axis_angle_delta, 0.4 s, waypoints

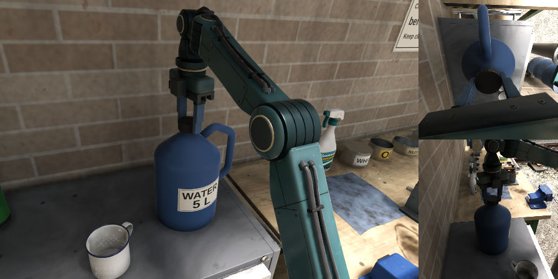R 504 22 271, 0 0 -100, -97 -26 0, 51. Camera -43 244 548, 78 -40 -47, -42 -91 7

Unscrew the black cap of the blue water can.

position: 0.2 -0.1 -0.8; rotation: 0.00 -0.01 -1.00 6.7; gripper: 4.1
